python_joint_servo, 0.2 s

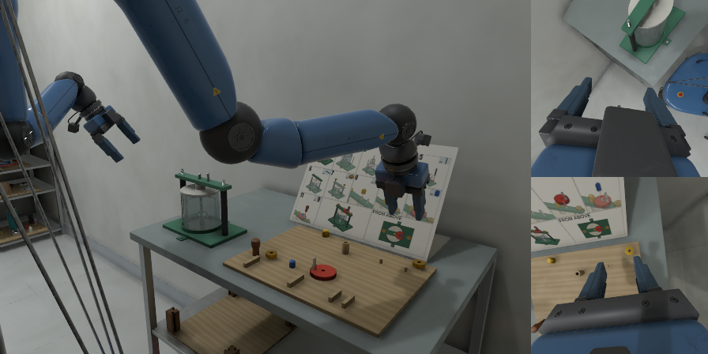R joints 27 20 76 12 -72 151, 609 -434 159, 46 -1 -89, 1 -100 1, 48. L joints 42 -12 125 34 -99 -99, 393 328 234, 50 -30 -81, -83 -44 -35, 94. Torso joints 845. Base. Camera -197 -710 453, 74 62 -27, 65 -76 0
right.servo_j([0.470, 0.350, 1.325, 0.213, -1.248, 2.635])
right.gripper.move(0.048)
left.servo_j([0.726, -0.205, 2.173, 0.597, -1.726, -1.736])
left.gripper.move(0.094)
torso.move(0.845)
base.move(0.000, 0.000, 0.000)

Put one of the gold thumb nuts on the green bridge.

right.servo_j([0.483, 0.393, 1.186, 0.206, -1.105, 2.706])
left.servo_j([0.728, -0.204, 2.172, 0.598, -1.727, -1.737])
